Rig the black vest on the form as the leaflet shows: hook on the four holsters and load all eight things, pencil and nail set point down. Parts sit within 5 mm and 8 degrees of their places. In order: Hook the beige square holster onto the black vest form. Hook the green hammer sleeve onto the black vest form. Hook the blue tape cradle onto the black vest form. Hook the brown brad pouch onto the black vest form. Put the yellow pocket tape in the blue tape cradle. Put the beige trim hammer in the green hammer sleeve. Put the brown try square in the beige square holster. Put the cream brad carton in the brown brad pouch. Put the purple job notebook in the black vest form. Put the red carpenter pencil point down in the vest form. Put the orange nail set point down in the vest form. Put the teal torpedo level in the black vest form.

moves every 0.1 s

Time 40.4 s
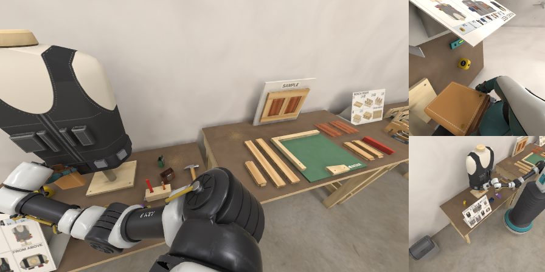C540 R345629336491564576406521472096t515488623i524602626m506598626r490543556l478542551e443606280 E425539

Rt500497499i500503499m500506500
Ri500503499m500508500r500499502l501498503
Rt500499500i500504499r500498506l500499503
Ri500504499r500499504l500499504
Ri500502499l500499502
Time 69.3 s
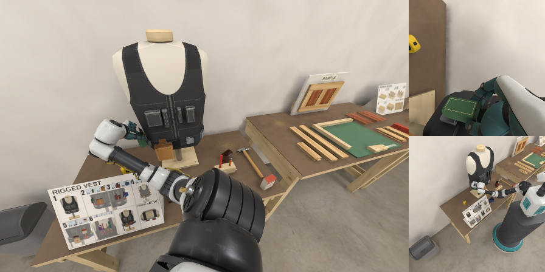C540 R417613385542573553422500562031t515523624i524568626m506569625r490543556l478541551e476618316 E425539

R503499502
R504500502
R504501501501500500500
R502502500
R501503499
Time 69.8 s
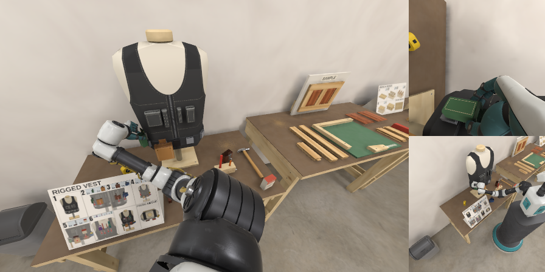C540 R418615386542573554422500562031t515523624i524568626m506569625r490543556l478541551e478618317 E425539

R501504499
R501504499
R501503499
R500503498
R500504498
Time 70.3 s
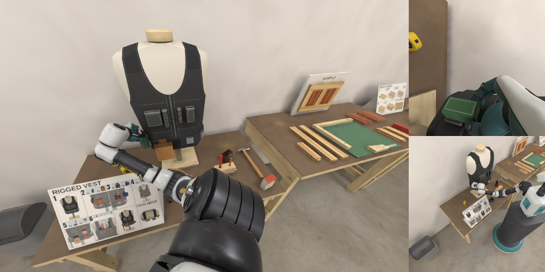C540 R417618386542573554422500562031t515523624i524568626m506569625r490543556l478541551e479619317 E425539

R501504499
R501504499
R501503499
R501504498
R501504498
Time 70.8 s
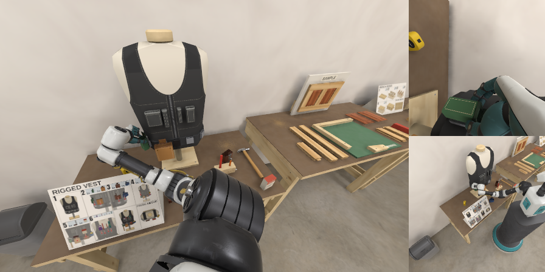C540 R418621386542573554422500562031t515523624i524568626m506569625r490543556l478541551e480620316 E425539

R500504499
R500504499
R501504498i497483495
R501504498
R500503499
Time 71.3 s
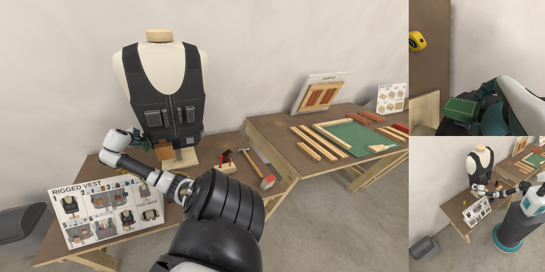C540 R418624386542573554422500562031t515523624i523568626m506569625r490543556l478541551e481621315 E425539

R500503499
R501504499
R501505499
R501504499
R501504498
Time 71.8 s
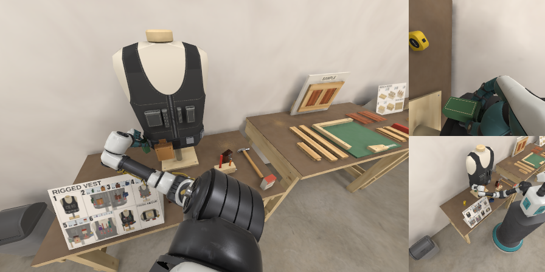C540 R418627386542573554422500562031t515523624i523568626m506569625r490543556l478541551e482622315 E425539

R501502498
R501500499
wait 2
Rt501515497i499491498m500494498
Rt500499500i500499500m500499500
Rt500498500i500502500m500502500
Rt500497500i500504500m500504500
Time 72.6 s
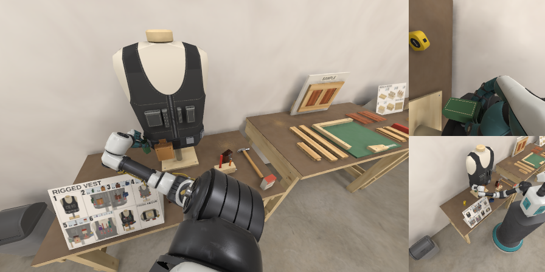C540 R418628386542573554422500562035t515520624i523570626m506570625r490543556l478541551e482622315 E425539

Rt500492500i500511500m500511500r500499502l500499501
Rt500479499i500522499m500522500r500497503l501497503
R500498498t501475500i500529499m500530500r500498506l501498505
Rt501479499m500523500r500499504
Rt500488499i500509500l500500502
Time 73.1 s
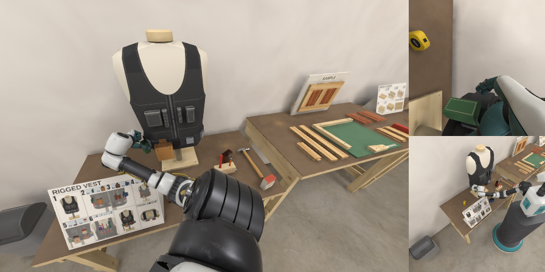C540 R418628386542573554422500562096t516492624i523603625m506604625r490540562l479539556e482622314 E425539

Ri500504500r500500502l500500502
hold
Rr500500502
Rr500500502l501500502
Rr500500502
Rr500500502
R500497498l500500501
R499494496
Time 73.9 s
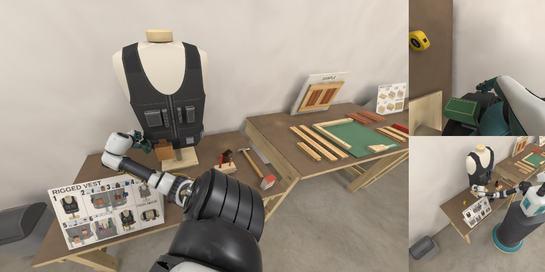C540 R418628386542573554422500562096t515489623i523604625m506605625r490540566l479539559e482622314 E425539

R496489492
R493485489
R491482487
R494483485502499502500
R503487482505498506500
